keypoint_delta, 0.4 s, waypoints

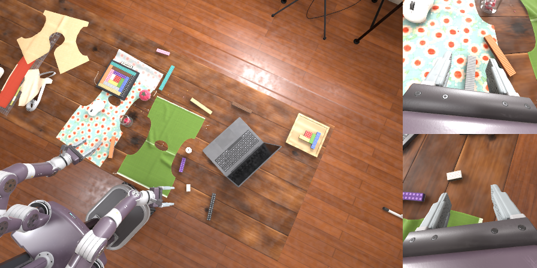R -171 1297 -144, 72 70 -3, -1 -3 -100, 72. L -637 1301 130, 52 62 58, 75 0 -66, 62. Base. Camera 2226, -1 99 15, 100 1 0

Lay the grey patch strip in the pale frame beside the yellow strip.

R563505530497500507504501507 L495500467499501504497501502 B500500500
